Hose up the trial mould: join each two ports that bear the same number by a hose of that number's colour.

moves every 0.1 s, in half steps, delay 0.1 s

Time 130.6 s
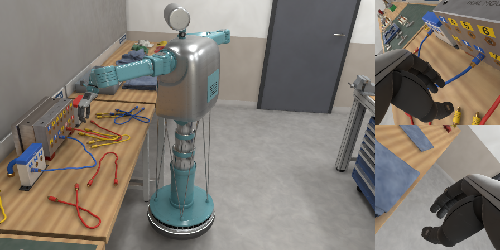C527 R491667836500600500506500600027t515526624i521568626m504568625e563611813 L377682624495600502531499595029t516475624i521431626m504431625e423615583

L563442425496550494500
L560450428496548494500
L545462439497538497500e630520457
L525474454499528497500
L509488474499516497500
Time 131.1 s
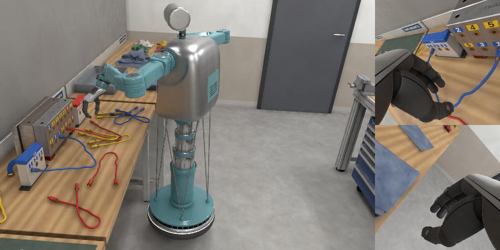C527 R491667836500600500506500600027t515526624i521568626m504568625e563611813 L391669606499600501565500576029t515475624i521431626m504431625e456618568

hold
hold
hold
L492510529
L482522562
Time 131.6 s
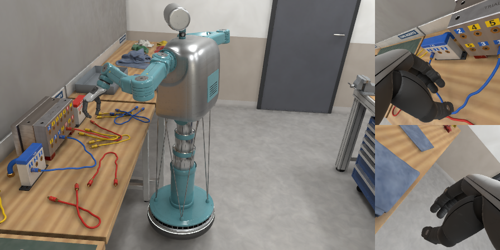C527 R491667836500600500506500600027t515526624i521568626m504568625e563611813 L391668605499600500569500573029t515475624i521431626m504431625e455618568

L472532592502502501500
L466538607501502503500
L467542616501502503500
L467542618501502503500
L467542618501502503500e380494600
